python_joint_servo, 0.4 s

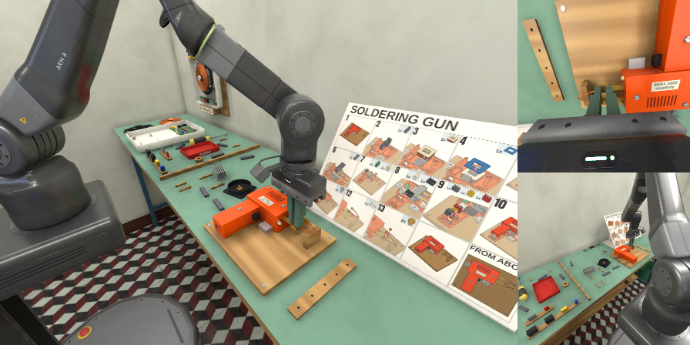R joints 36 54 76 0 50 145, 481 -381 66, 0 1 -100, 2 100 1, 8. Torso joints 487. Base. Camera 179 -667 402, 52 72 -47, 79 -61 -5
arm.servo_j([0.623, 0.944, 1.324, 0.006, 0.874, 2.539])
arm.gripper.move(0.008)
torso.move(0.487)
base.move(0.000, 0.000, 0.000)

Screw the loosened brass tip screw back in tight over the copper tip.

arm.servo_j([0.623, 0.943, 1.325, 0.007, 0.873, 2.938])
arm.gripper.move(0.023)
